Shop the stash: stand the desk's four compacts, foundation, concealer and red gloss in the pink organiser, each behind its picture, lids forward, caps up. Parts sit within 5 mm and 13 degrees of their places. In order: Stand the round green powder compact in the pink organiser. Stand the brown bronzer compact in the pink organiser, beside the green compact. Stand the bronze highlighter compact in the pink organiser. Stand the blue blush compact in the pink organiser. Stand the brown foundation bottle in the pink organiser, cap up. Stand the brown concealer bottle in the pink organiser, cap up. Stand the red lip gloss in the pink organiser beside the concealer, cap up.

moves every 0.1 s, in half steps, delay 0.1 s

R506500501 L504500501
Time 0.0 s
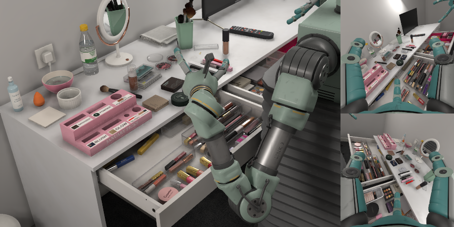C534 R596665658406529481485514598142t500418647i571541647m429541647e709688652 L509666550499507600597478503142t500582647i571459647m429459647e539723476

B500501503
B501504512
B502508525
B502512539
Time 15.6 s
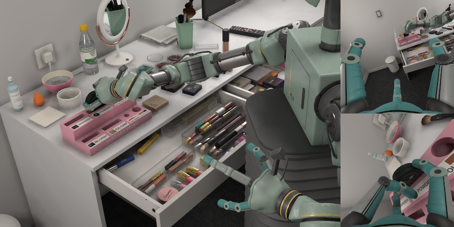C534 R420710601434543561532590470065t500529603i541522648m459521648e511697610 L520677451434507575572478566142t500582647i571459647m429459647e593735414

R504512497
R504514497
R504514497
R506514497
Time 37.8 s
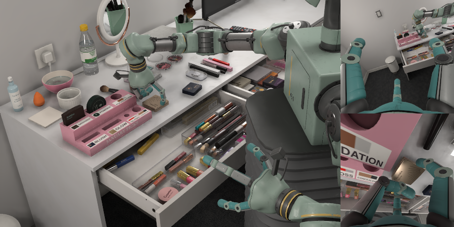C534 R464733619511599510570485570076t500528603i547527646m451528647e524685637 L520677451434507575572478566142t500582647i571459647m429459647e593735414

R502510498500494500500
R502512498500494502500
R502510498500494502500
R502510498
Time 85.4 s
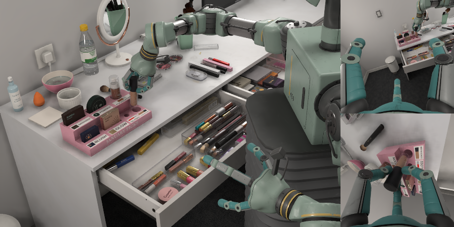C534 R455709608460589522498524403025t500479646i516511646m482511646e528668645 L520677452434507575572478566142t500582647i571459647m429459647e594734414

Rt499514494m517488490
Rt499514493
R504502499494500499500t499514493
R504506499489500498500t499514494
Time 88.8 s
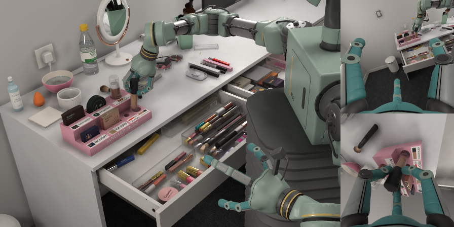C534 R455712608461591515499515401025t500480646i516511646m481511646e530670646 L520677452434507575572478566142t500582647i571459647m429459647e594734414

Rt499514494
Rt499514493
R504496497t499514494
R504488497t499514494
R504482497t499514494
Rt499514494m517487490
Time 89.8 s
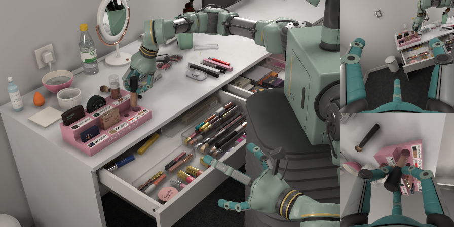C534 R455710608461591515499515401025t500479646i516511646m481510646e530668646 L520677452434507575572478566142t500582647i571459647m429459647e594734414

Rt499514494
R502500498t499514494
R502504498498500498500t499514494
R502508500t499514493
R502512500t499514493
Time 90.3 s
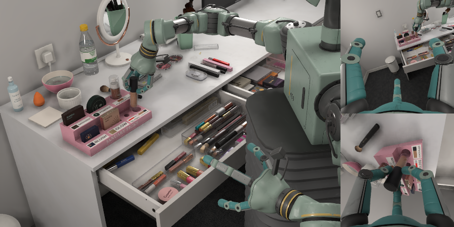C534 R455710609461591515499515401025t500479646i516511646m481510646e530669646 L520677452434507575572478566142t500582647i571459647m429459647e594734414

R502512500t499514493
R502512498498500500500t499514494
R504498497500500500500t499514494m516488491
Rt499514494
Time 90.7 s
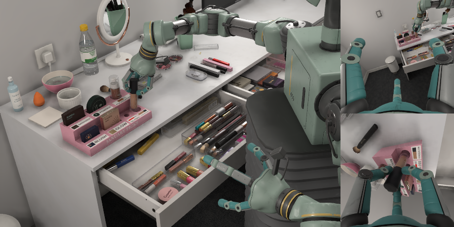C534 R455712609462591514499514401024t500480646i515511646m481510646e530670647 L521677452434507575572478566142t500582647i571459647m429459647e594734414

Rt499514494
R502498498t499514494m517488490
Rt499514494
Rt499514494
R502496498t499514494
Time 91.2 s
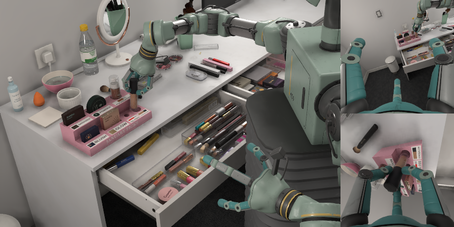C534 R455712609462591514499514401025t500479646i515511646m481510646e530669647 L520677452434507575572478566142t500582647i571459647m429459647e594734414

R502490498t499514494
R502484498t499514494
R504484497t499514494m518487490
R504488497t499514493
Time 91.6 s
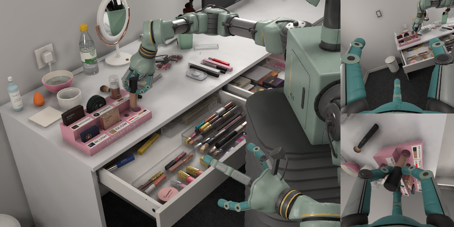C534 R455711609462592514499514401025t500479646i515511646m481510646e530669646 L520677452434507575572478566142t500582647i571459647m429459647e594734414

Rt499514494
Rt499514494m517488490
Rt499514494
Rt499514493
R503500495t499514493m518487489
R505504495t499514493
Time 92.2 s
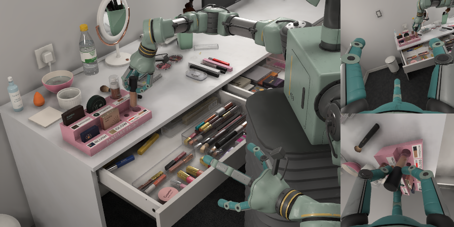C534 R455710609462592514499514401025t500479646i516511646m481510646e530668646 L520677452434507575572478566142t500582647i571459647m429459647e594734414

R507508493t499514494m517488490
R507510493502500498500t499514493
R507510493t499514494
R505510495t499514494
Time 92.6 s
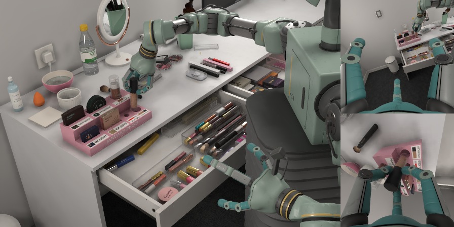C534 R455711608462592514499514401025t500479646i516511646m481511646e530669646 L520677452434507575572478566142t500582647i571459647m429459647e594734414

R505512495t499514494
R504498497t499514494
Rt499514494
Rt499514494m517489491
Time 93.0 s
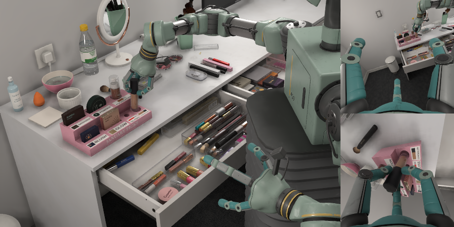C534 R456712608462592514499515401024t500479646i515510646m481510646e530669646 L521677452434507575572478566142t500582647i571459647m429459647e594734414

Rt499515493
Rt499515493m517488490
Rt499515493
R504494497t499514493
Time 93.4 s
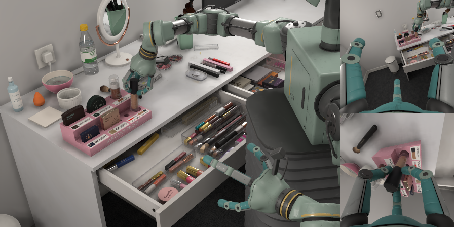C534 R456712608463592514499515401024t500479646i515510646m481510646e529669646 L520677452434507575572478566142t500582647i571459647m429459647e594734414

R504486497t499514493
R503482495t499514493i488492493
Rt499514493
Rt499514493
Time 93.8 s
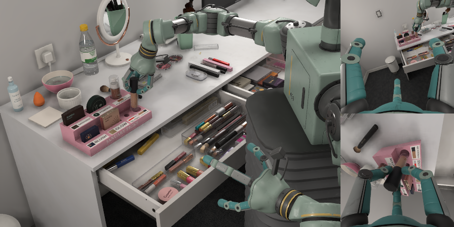C534 R456710608463592514499515401025t500479646i515510646m481510646e529668646 L520677452434507575572478566142t500582647i571459647m429459647e594734414

Rt499514494m518488490
Rt499514494
Rt499514494
Rt499515493
R504502499t499515493m518488489
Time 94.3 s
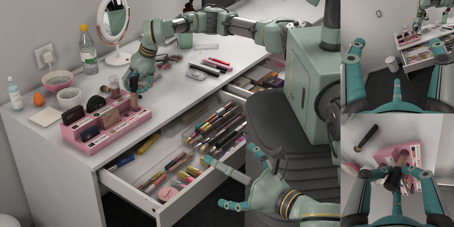C534 R456710608463592514499515401025t500479646i516510646m481510646e529668646 L520677452434507575572478566142t500582647i571459647m429459647e594734414

R502506500t499515493
R502510502t499514494
R502512502t499515493m517488490
R504512501t499515493
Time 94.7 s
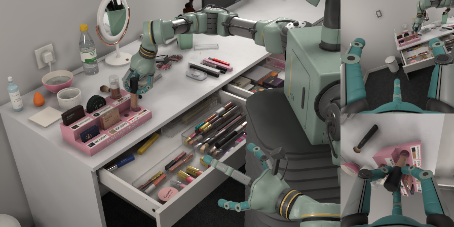C534 R455711608463592514499515401024t500479646i516510646m482510645e529669646 L520677452434507575572478566142t500582647i571459647m429459647e594734414

R504512499t499515493
R504498497t499515494i488493494
Rt499515494m516489491
Rt499515493
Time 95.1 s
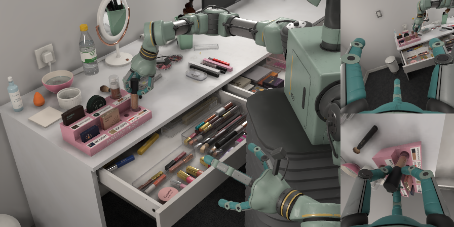C534 R456712609463592514499515401024t500479646i515510646m482510645e530669646 L521677452434507575572478566142t500582647i571459647m429459647e594734414

Rt499515494
Rt499515493
Rt499515493
R504496497t499514493
R504490497t499514493
R504484497t499514493
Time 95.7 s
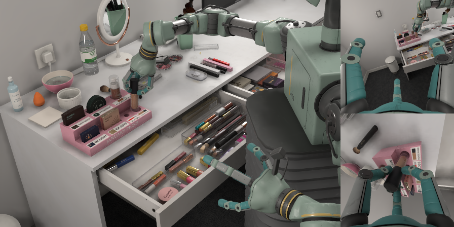C534 R456712609463592514499515401024t500479646i516510646m482510645e530669646 L520677452434507575572478566142t500582647i571459647m429459647e594734414

R502484498t499514493m517488490
R504488497t499514493
Rt499514494m516488491
Rt499514494
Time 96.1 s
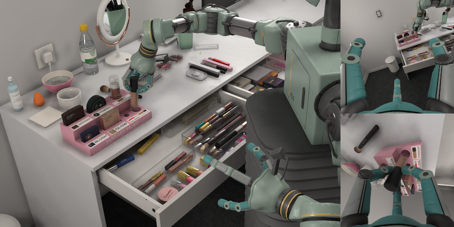C534 R456710609463592514499515401024t500479646i516510646m482510645e530668646 L520677452434507575572478566142t500582647i571459647m429459647e594734414

Rt499514494
Rt499515493m517487490
R501500496t499515493
R501504496t499515493m517488490
R501508494t499515493
R501510494t499514493
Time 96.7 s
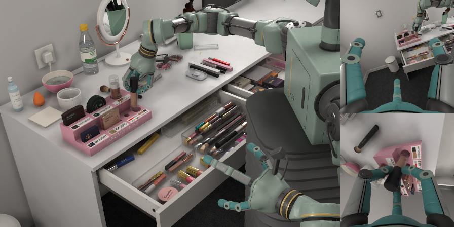C534 R455711609463592514499515401025t500479646i516510646m482510645e529668646 L520677452434507575572478566142t500582647i571459647m429459647e594734414

R501512494500500502500t499514493
R501512496t499514493
R504498497500500500500t499514494m516488491
Rt499514494
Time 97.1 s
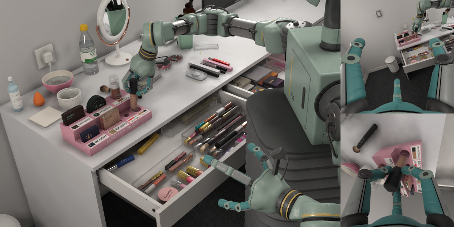C534 R455712608462591514499515401024t500479645i515510645m481510645e529669646 L521677452434507575572478566142t500582647i571459647m429459647e594734414

Rt499514494
Rt499515494m517488490
Rt499515493
Rt499515494
Rt499515494
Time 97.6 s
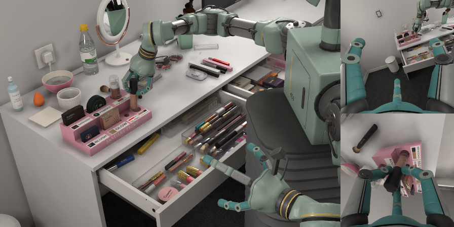C534 R455712608463592514499515401024t500479646i516510646m481510645e529669646 L520677452434507575572478566142t500582647i571459647m429459647e594734414

R501494496t499515494
R501486496t499515493m516488491
R501482496t499515493
Rt499515493
Rt499515493m517488490
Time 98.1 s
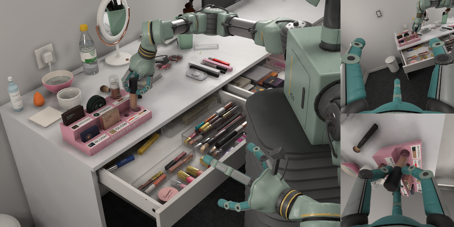C534 R455711608463592514499515401025t500479646i516510646m481510646e529668646 L520677452434507575572478566142t500582647i571459647m429459647e594734414

Rt499515493
Rt499515493
Rt499515493
Rt499515493
R504498497504500497500t499515493
R504500497505500493500t499515493
R504504497508500488500t499515493
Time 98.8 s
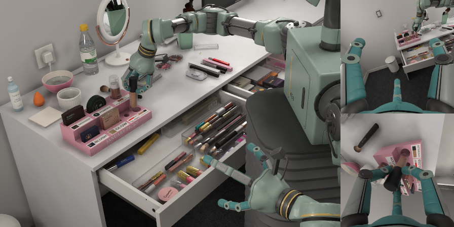C534 R455710608463592514499515401025t500479646i516510646m482510646e529668646 L520677452434507575572478566142t500582647i571459647m429459647e594734414

R504506497508500488500t499515493
R506510497506500491500t499515493
R506512497t499515493
R504512499t499515493
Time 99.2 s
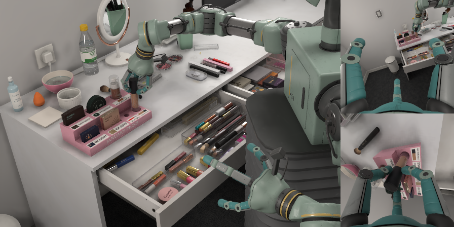C534 R455711608469593518500519402025t500479646i516510646m482510646e526667643 L520677452434507575572478566142t500582647i571459647m429459647e594734414

R504514497t499515493
R504512497t499515493
R504512497t499515493
R504512497t499515493
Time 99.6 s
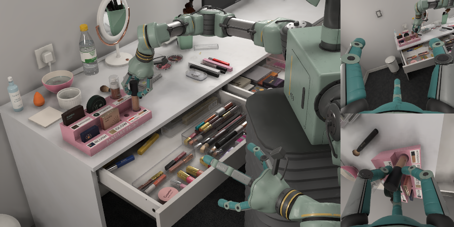C534 R455714608470594519500520402025t500479646i516510646m482510646e526668643 L520677452434507575572478566142t500582647i571459647m429459647e594734414

R504512497t499515493
R504512497t499515493
R502512498t499515493
R502512498t499515493
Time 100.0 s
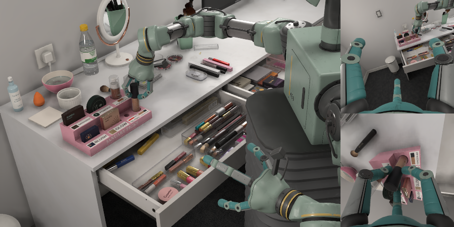C534 R455717608470594519500520402025t500479646i516510646m482510646e526670643 L520677452434507575572478566142t500582647i571459647m429459647e594734414

R504508497t499515493
Rt499515493m516488491
R504498497t499515493
Rt499515493
